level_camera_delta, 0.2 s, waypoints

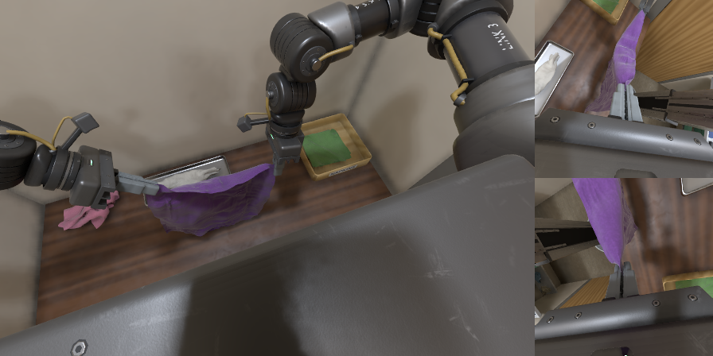R 25 513 290, -9 96 -25, -26 22 94, 2. L -232 422 197, 65 75 12, 49 -29 -82, 2. Base. Camera 821, 0 89 46, 100 0 0

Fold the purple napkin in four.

R508486492498494489501 L500513489499507496501 B500500500
